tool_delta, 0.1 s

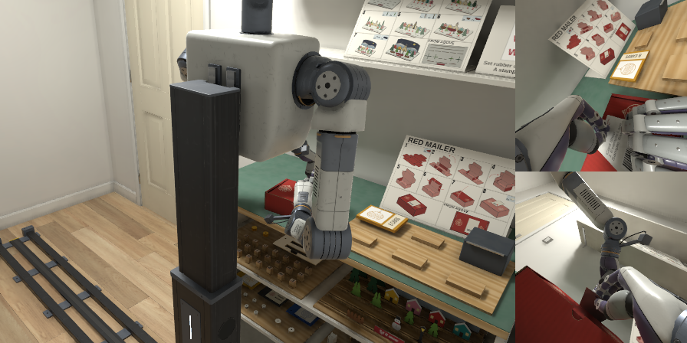R 188 625 1286, 26 37 89, 1 -92 38, 0, tips 15 46 123, 21 58 123, 3 54 121, -13 73 122, -28 75 109. L 234 623 1347, 0 100 0, -97 0 -26, 0, tips 13 -42 122, 22 -48 125, 4 -50 125, -13 -51 121, -28 -53 109. Base. Camera 1590, 1 40 92, 100 -4 0

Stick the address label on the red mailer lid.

R500500500501500500500t503515494i500495499m501495497r500501500l500500500 L501502513500500500500t501500500i501497501m500501499r500500500l500500500
